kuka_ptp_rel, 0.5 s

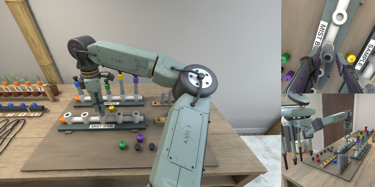R joints 32 114 -74 101 -63 99 144, 643 188 143, 0 0 -100, 93 36 0, 31. Torso joints 602. Base. Head 0 35. Camera 244 0 488, 81 0 -58, 0 -100 0

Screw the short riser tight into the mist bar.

PTP_REL {A1 5.11, A2 -3.05, A3 5.27, A4 -4.10, A5 -2.60, A6 7.19, A7 -30.96}
GRIP(35.1)
